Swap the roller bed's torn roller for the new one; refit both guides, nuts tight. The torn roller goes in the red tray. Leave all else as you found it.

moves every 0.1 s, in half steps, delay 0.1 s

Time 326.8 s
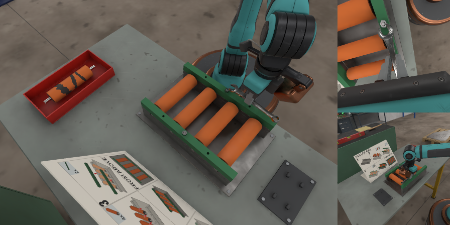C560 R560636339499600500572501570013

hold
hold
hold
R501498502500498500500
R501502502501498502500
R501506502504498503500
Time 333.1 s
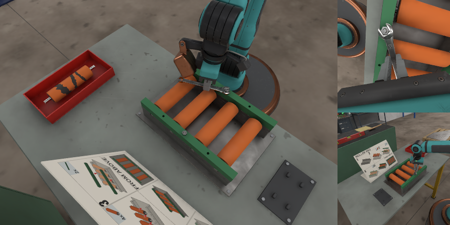C560 R530641356500600500472500404013

R486498503
R483498502
R483498502
R486492503500496500500
R486468509500484500500
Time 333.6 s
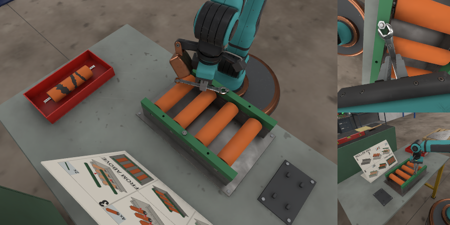C560 R527641356500600500473500404013

R482442522501464502500
R466442548501438502500
R447460573500414500500
R432480589500400500500
R427490596500394500500
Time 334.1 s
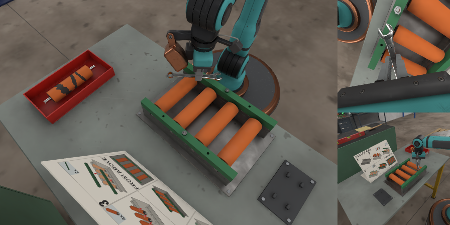C560 R521633362500600500503500400013

R428496598501394502500
R428498598501392502500
R426498599501392502500
R426498599501392502500
R426498599501392502500
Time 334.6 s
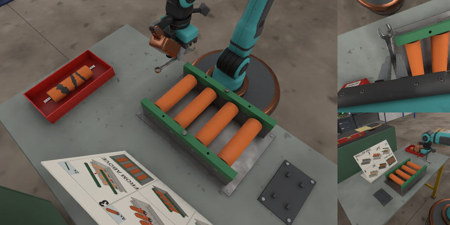C560 R506632382500600500573499432013

R426500599501392502500
R426500599501392502500
R426500599503394501500
R426498599503394501500
R426498599503394501500
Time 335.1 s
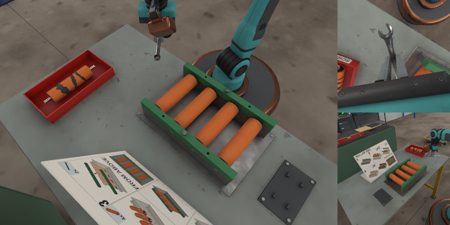C560 R489632403500600499600500504013

R428502598501392502500
R431522591501390502500
R438544582503388501500
R454580560503410501500
R475612535503444501500
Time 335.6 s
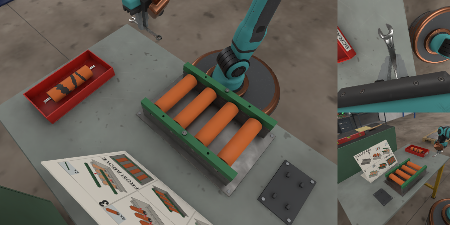C560 R474635422500600499567501575013

R493628512
R501624502
R504598498
R502570499
R502538499
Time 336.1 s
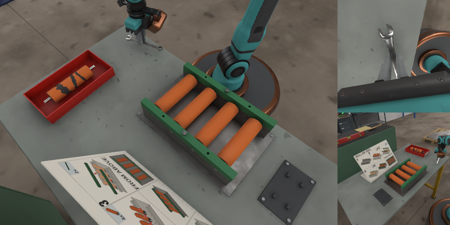C560 R471659426500600500546500589013

hold
R503502501
hold
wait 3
R504500498
hold
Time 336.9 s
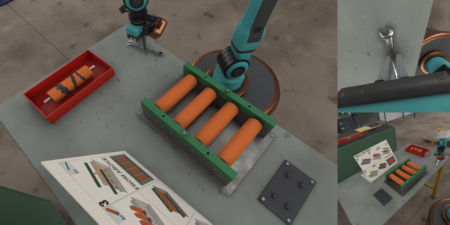C560 R471664426500600500546500589013

hold
hold
R502500499499500498527
hold
hold
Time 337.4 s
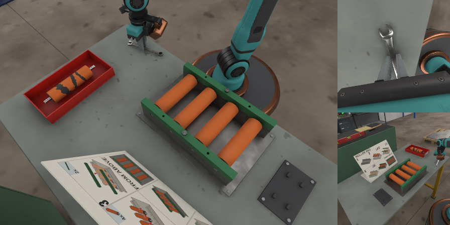C560 R471664426499600500547500588015

R503498501
R503496501
R503470501
R503432501
R503392501
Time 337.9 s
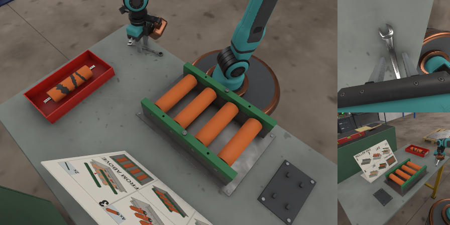C560 R471664426500600500547500588040

R503368501
R500358500
R500354500
R500366500
R503384501
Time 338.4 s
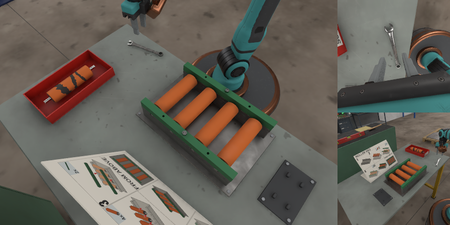C560 R471638426500600500547500589040

R503420501
R503456501
hold
hold
hold
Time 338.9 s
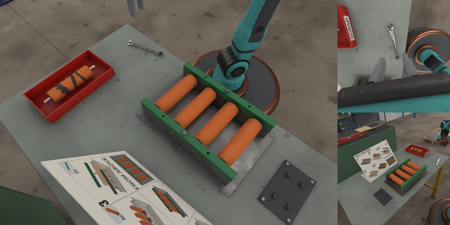C560 R471622426500600500547500589040

hold
hold
hold
hold
hold
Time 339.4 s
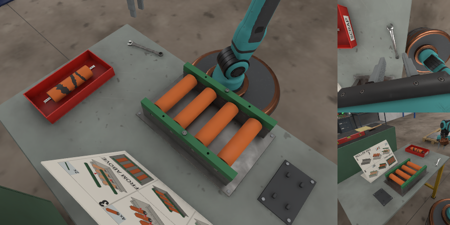C560 R471622426500600500547500589040

hold
hold
hold
hold
hold
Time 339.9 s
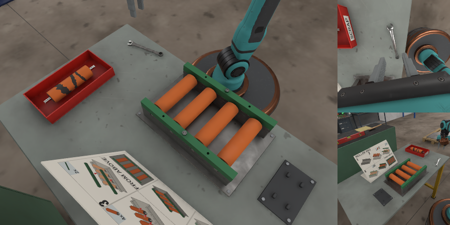C560 R471622426500600500547500589040

done
